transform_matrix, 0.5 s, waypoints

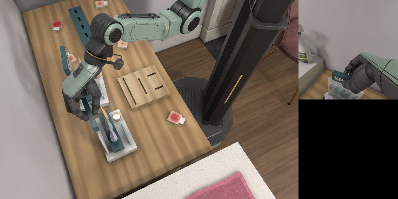R 467 494 269, -16 35 -92, 85 52 5, 11, tips 20 40 149, 31 70 150, 8 70 150, -13 52 67. Base. Camera 249 795 934, 5 -48 -88, -100 -10 0
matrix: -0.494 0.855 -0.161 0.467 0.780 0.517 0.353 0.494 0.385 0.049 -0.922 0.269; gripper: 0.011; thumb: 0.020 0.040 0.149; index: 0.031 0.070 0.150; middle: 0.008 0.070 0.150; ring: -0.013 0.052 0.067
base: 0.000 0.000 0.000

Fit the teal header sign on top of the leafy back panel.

matrix: -0.479 0.857 -0.192 0.469 0.759 0.514 0.400 0.491 0.441 0.046 -0.896 0.266; gripper: 0.000; thumb: 0.021 0.052 0.145; index: 0.030 0.064 0.148; middle: 0.007 0.063 0.147
